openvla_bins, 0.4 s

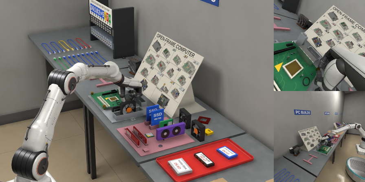R -33 58 2390, 11 86 50, 71 -42 57, 0, tips 23 49 155, 26 78 156, 9 63 99, -14 58 89, -31 58 80. Base. Camera 1888, 0 -91 -42

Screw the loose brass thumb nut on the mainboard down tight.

128 128 128 128 128 128 15 124 116 132 128 140 132 128 128 128 128 128 128 128 128 128 128 128 128
